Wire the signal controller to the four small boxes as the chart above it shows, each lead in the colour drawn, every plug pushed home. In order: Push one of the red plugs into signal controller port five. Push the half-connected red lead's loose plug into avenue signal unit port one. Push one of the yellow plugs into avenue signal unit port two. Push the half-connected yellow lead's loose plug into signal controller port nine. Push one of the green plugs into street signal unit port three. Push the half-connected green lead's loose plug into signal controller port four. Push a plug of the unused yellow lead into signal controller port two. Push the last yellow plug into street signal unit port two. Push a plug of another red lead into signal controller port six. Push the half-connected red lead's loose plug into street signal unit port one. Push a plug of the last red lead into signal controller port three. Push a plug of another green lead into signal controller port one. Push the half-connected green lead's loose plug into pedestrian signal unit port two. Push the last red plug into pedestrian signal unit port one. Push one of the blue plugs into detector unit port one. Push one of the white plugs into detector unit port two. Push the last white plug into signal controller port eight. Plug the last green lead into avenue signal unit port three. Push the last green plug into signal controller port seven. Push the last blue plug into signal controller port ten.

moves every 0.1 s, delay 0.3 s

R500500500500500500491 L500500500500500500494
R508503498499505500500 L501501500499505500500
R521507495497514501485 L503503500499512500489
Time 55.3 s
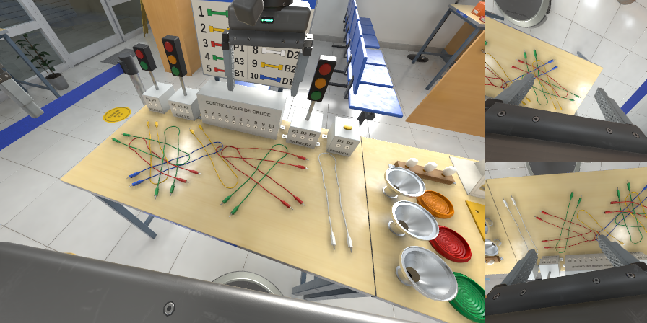C551 R511548332500600500401500517110e551470271 L383557330500600500401500517110e377481266

R538513491496526502500 L505505501498523501500
R553518488494535503491e558502510 L508506502497533502494
R562522485493541504500e577511515 L509508503496539502500e507498514
R564523485493543505491e586519512 L509508503496540503495e505501514
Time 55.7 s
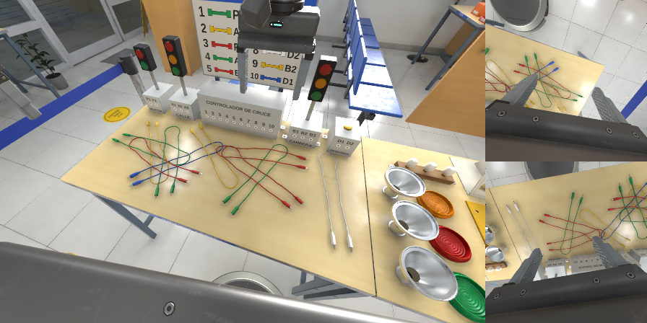C551 R519551330499600497406500535091e559470273 L384559330500600499406500533099e378480267

R563523486494544506500 L507509503496541503500e506500512
R561521487495544506490e586528495 L506509503497541504494e504500511
R562521486496544507500e585533486 L506509502498541504500e500503509
R562522487497543507491e580536477 L507509503499541504494
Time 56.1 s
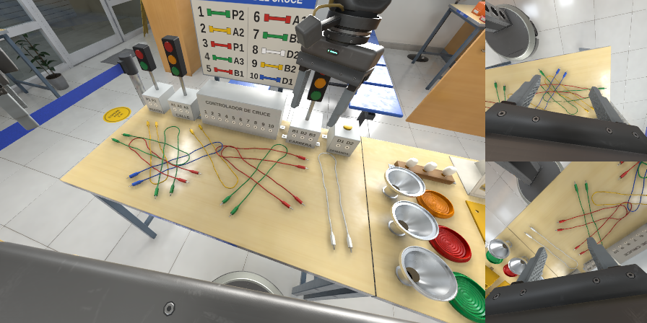C551 R543560324488599492442499581073e591476275 L387562331494600495437500578088e380479272

R562522488499543507500e574539468 L507509504499541504500
R562522489500543508491e572547463 L507509505499541505495e496504504
R563522490501543508500e566550455 L507509505500541505500e491508502
R562522490502543507490e557553452 L507509505501541504494
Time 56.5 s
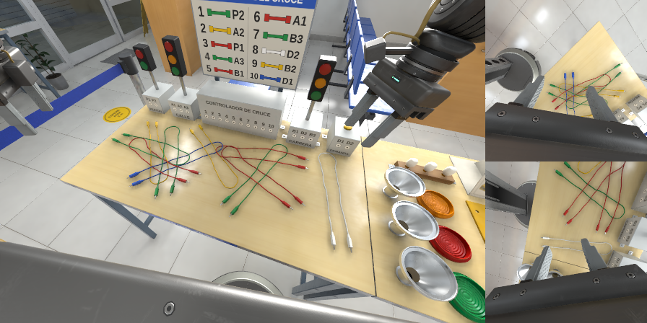C551 R568569319474597500500500600054e625490267 L389566333486599498490500600076e381480275

R560520491503542506500e547553451 L506509505502541504500
R558519491504539505491e537549452 L507509505503541504495
R548515493504531504500 L508509506503541503500
R534511496503522502500 L509509506503541503494
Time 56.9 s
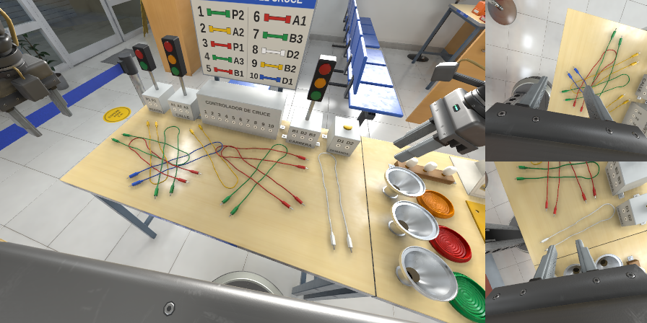C551 R593578315470593520557501582035e648512248 L392570335482598509547501588065e378482275

R518506499502513500500 L508509506504541502500
L509510506504541502494
R500499500 L509510506504541501500
L510509505504541501495
